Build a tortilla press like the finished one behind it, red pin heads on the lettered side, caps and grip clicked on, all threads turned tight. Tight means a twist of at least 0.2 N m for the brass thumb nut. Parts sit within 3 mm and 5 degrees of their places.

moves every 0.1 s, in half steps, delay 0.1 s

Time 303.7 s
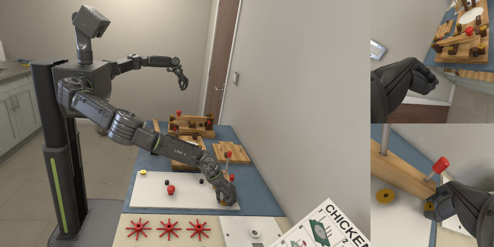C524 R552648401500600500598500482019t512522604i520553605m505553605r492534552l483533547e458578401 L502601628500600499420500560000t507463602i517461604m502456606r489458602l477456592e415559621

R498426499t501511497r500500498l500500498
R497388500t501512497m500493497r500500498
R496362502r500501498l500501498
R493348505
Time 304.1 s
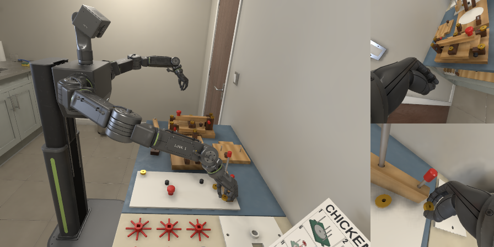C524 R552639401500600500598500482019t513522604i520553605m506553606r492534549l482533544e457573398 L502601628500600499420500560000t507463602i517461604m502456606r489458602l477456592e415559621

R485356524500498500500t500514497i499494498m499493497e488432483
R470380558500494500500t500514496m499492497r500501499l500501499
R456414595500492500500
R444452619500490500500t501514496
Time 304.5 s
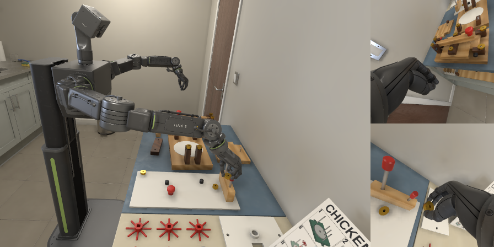C524 R550615405501600500598500483019t513522605i520553605m505553605r492535548l482534543e453562393 L502601628500600499420500560000t507463602i517461604m502456606r489458602l477456592e415559621

R438478636502490501500
R436494641502490501500e505480509
R435500643502488501500
R433500645502488501500
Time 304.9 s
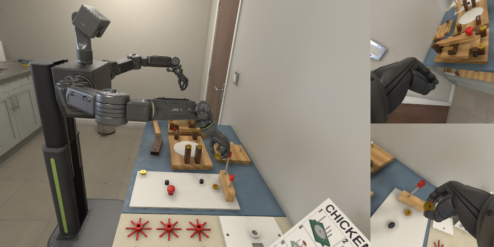C524 R541609426501600500599499488018t513522604i520553605m505553605r492535547l482535542e451557392 L502601628500600499420500560000t507463602i517461604m502456606r489458602l477456592e415559621

R432502643500488503500
R433500645502488501500e533488545
R433502645502490501500e537486553
R435500643502490501500e540488561
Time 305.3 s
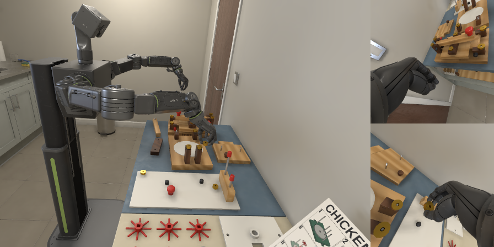C524 R531609449500600500600500494018t513522604i520553605m505553605r492535547l482535542e455555396 L502601629500600499420500560000t507463602i517461604m502456606r489458602l477456592e415559621

R433500642500490500500e543488571
R434500640500488500500e544492579
R434498640500488500500e541488585
R434498640502488501500e537472600
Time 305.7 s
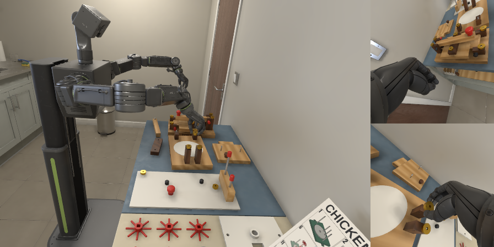C524 R521610473500600499600500500018t513522604i520553605m505553605r492535547l482535542e461553407 L502601629500600499420500560000t507463602i517461604m502456606r489458602l477456592e415559621

R433498642502488501500e532466609
R434500640502490501500e525456621
R434498640500490500500e518462623
R436500639500490500500e512474624
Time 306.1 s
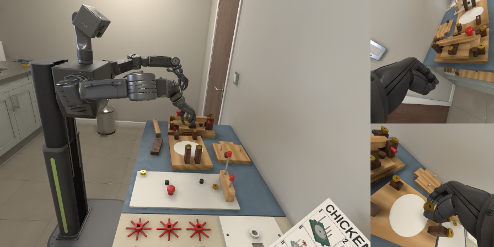C524 R511610497500600500600500507018t513522604i520553605m505553605r492535547l482535542e467547424 L502601629500600499420500560000t507463602i517461604m502456606r489458602l477456592e415559621

R441518625501490498500
R452554600503492500500
R467582566503494500500
R481596533
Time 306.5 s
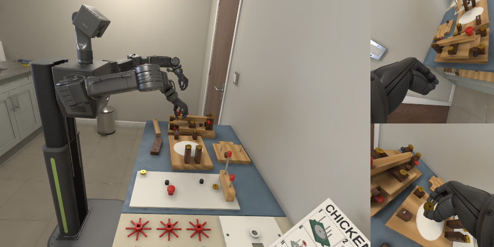C524 R502612519500600499599500512018t513522604i520553605m505553605r492535547l482535542e470546443 L502601629500600499420500560000t507463602i517461604m502456606r489458602l477456592e415559621

R491586511e508552528
R496564499e505536519
R497540497
hold
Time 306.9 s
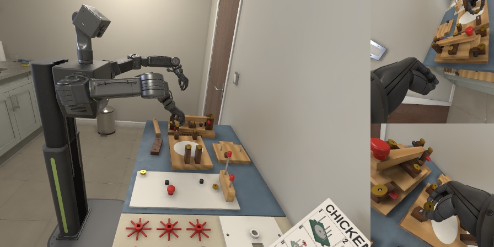C524 R500627523500600500599500513018t513522604i520553605m505553605r492535547l482535542e471554449 L503601629500600499420500560000t507463602i517461604m502456606r489458602l477456592e415559621

hold
hold
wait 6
R498498496t500513497i498493498m500491496r499501500
hold
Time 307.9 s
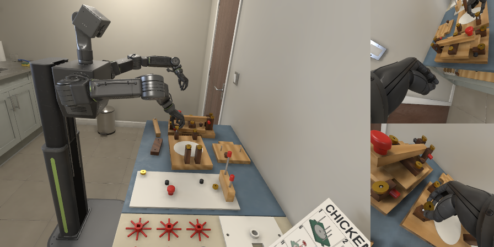C524 R500630523500600500599500513018t513522604i520553605m505553605r492535547l482535542e472556450 L502601629500600499420500560000t507463602i517461604m502456606r489458602l477456592e415559621

hold
hold
R500500497
R497502497496500499500t500515496i500495498m500493496
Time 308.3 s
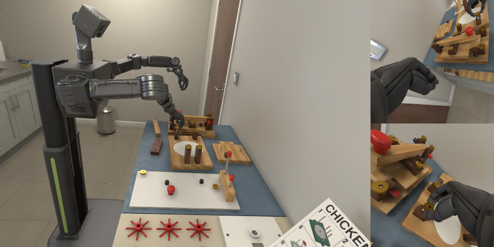C524 R500629523500600500599500513019t512521605i519552605m505552605r491536547l482535542e472556449 L502601629500600499420500560000t507463602i517461604m502456606r489458602l477456592e415559621

R497504497494500498500
R496504499494500498500
R497504497
R497504497
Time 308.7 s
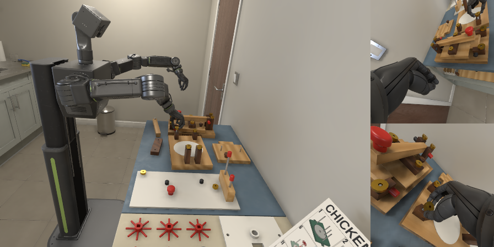C524 R500630523501600498599499513019t512521605i520552605m505552604r491536547l482535542e471556451 L502601629500600499420500560000t507463602i517461604m502456606r489458602l477456592e415559621

R498504496
R497504497
R498504499
R498504499
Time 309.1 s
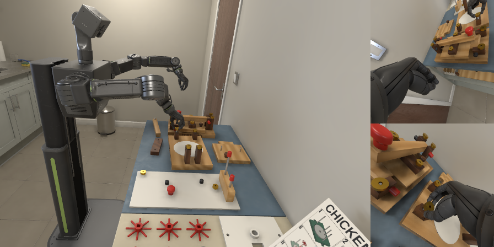C524 R500631523501600497599499513019t512521605i520552605m505552604r491536547l482535542e472556451 L502601629500600499420500560000t507463602i517461604m502456606r489458602l477456592e415559621

R498506499
hold
R497504497
R497504497
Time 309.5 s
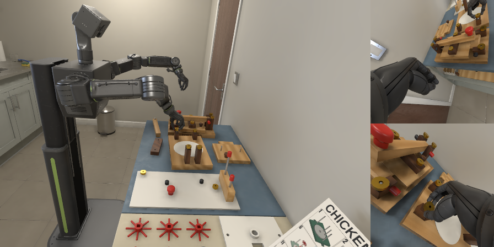C524 R500632523501600497599499513019t512521605i520552605m505552604r491536547l482535542e472557451 L502601629500600499420500560000t507463602i517461604m502456606r489458602l477456592e415559621

R497504497
R497504497
R500504497
Rt502514496m500492497
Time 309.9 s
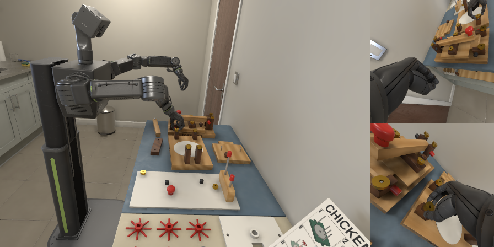C524 R500633523501600497599499513018t512522605i520553605m505552604r491536547l482535542e472558451 L502601629500600499420500560000t507463602i517461604m502456606r489458602l477456592e415559621

hold
R497498497
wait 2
Lt499501500
Lt498506502i501492503m501501499r500501499
Lt497518504i501482504m501488502r501507493l502503498
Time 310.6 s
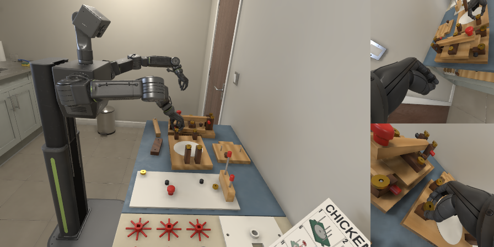C524 R500633523501600497599499513018t512522604i520553605m506553605r491536547l482535542e472558451 L502601629500600499420500560000t507463602i517461604m502456606r489458602l477456592e415559621

Lt498534504i502464503m499472503r503514476l507512488
Lt501537500i502459498m501464501r503510462l508515471
Lt503530496m503468497r501499465l503507467
Lt505517497m503481497r499495481l499499475
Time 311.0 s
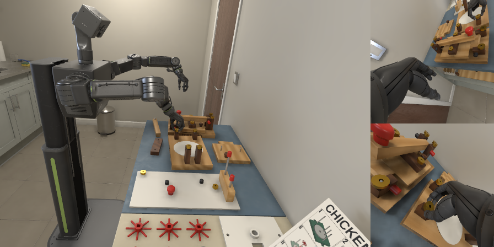C524 R500633523501600497599499513018t512522604i520553605m506553605r491536547l482535542e472558451 L502601629500600499420500560052t505494606i519428608m502431609r493472577l483469578e415559621

Lt504508498i500494498m502490498r499497494l499497489
Rt503514497i498494499 Lt503503500i500497499r499500498
Lt502501500l500500498
Rt502510498i499495499m499494498 L498498493t502493501i500502500m500502499r500499498l500499497
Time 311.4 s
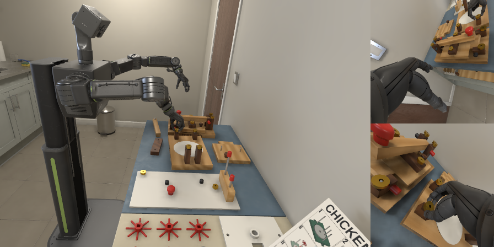C524 R500633523501600497599499513018t512522604i520553605m506553605r491536547l482535542e472558451 L502601629500600499420500560081t510511603i520413605m505411606r492467558l483468553e415559621

Rt500504499i500498499m500498499 L503502474500498500500t501489502i500505501m500508500
Rt500499500i501500500m500501500 L512506448500496497500t501492501i500505500m500510500
Rt500499500i500501500 L523514408498494496500t501496500i500501499m500506500
R500496497t500498500i500502500m500502500 L532520376498494493500i500498499m500504500e506498499
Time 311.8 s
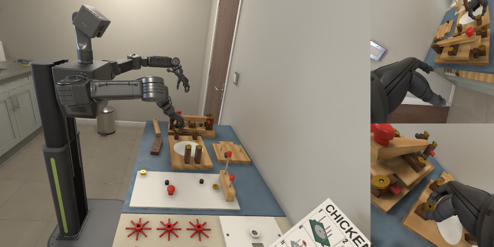C524 R500633523501600497599499513020t512521605i520554605m506554605r491536547l482535542e472558451 L503602626500600499420500560071t511502605i520420607m505418605r492466556l482467550e415559621

R501480496500498500500t500498500i500503500m500502500 L538526350495494493500t501499500i500497498e515496494
R506466489500492500500t500495500i500506500m500507500r500499501l500500501 L542528338495494491500i501496498m500501500e527490489
R523470472500476500500t500492500i500509500m500510500r500500503l501498502 L543528334493492489500i501496498
R537486458502464501500t501495500i500508500r500500504l500499503 L539526341493492489500t500496500i500493498m500502500
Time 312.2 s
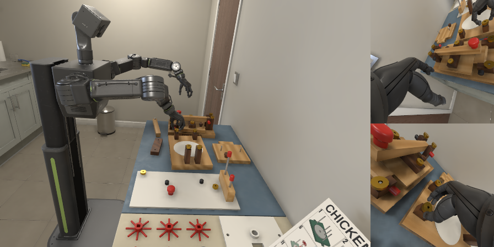C524 R500631523501600497599499514027t512518605i520557605m506557605r491536547l482535543e472556450 L509606604503600498418504556066t513500604i519421607m505421605r492466556l482467550e416558621

R534498461502468501500r500499503l500499505 L527518382t500484501i500499500m500508500r500500498l500500498
Rr500498504l500499504 Lt500501500i500497498m500499500r499500500l500501500
Rm499501500l500500503 L503502474i500498499m500497500r500500501l500500501
Rr500499503 Lt500508499i500498498r500500501l500500501
